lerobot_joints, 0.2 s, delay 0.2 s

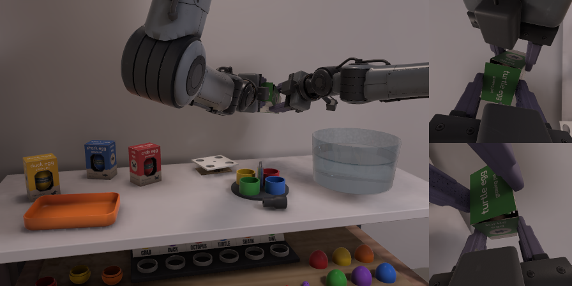R joints -5 5 -36 96 18 -18 -65, 522 -7 211, 90 29 -33, 41 -28 87, 49. L joints -8 21 -30 100 -3 3 -76, 495 52 237, 82 -57 -9, -8 5 -100, 53. Torso joints 699. Base. Camera -522 402 371, 95 -21 -25, -21 -98 0
{"right_j1.pos": -5.3, "right_j2.pos": 5.4, "right_j3.pos": -36.1, "right_j4.pos": 95.7, "right_j5.pos": 17.7, "right_j6.pos": -17.8, "right_j7.pos": -65.3, "right_grip.pos": 52, "left_j1.pos": -8.1, "left_j2.pos": 20.7, "left_j3.pos": -29.6, "left_j4.pos": 99.6, "left_j5.pos": -3.0, "left_j6.pos": 3.3, "left_j7.pos": -76.3, "left_grip.pos": 56, "t1.pos": 698.5, "forward.pos": 0.0, "left.pos": 0.0, "turn_left.pos": 0.0}

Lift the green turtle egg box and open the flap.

{"right_j1.pos": -5.7, "right_j2.pos": 4.1, "right_j3.pos": -31.3, "right_j4.pos": 97.5, "right_j5.pos": 9.2, "right_j6.pos": -26.2, "right_j7.pos": -56.2, "right_grip.pos": 47, "left_j1.pos": -8.1, "left_j2.pos": 18.2, "left_j3.pos": -29.9, "left_j4.pos": 91.4, "left_j5.pos": -0.4, "left_j6.pos": 21.4, "left_j7.pos": -78.3, "left_grip.pos": 56, "t1.pos": 698.7, "forward.pos": 0.0, "left.pos": 0.0, "turn_left.pos": 0.0}
